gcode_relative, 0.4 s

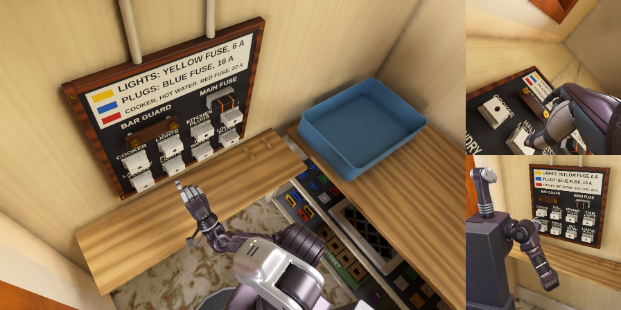R 438 -126 1079, 97 -25 0, 4 17 99, 41, tips 12 3 104, 13 76 105, 6 36 62, -8 34 55, -18 33 49. Base. Camera 95 136 1906, 31 -46 -83, -76 -65 8

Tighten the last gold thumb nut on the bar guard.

G91 G1 X0.6 Y0.2 Z-1.7 A0.0 B0.0 C0.0 S41.0
